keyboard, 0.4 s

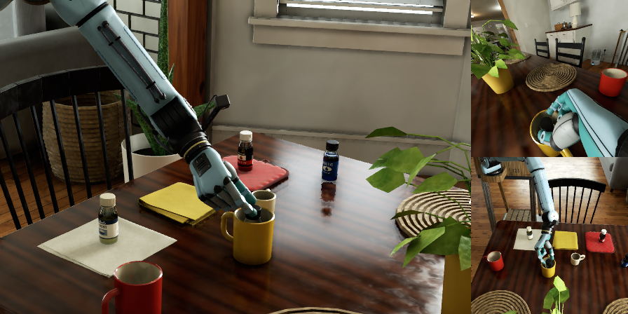R 52 620 1324, 72 69 -1, -1 0 -100, 21, tips 15 22 124, 15 71 125, 7 44 64, -10 43 56, -22 42 51. Camera 734, 1 37 93, 100 -4 0

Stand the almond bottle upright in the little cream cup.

> a48 r49 w4 z3 thumb 0 -1 0 index 0 2 0 middle -1 0 6 ring 0 -3 6 little 0 -3 9
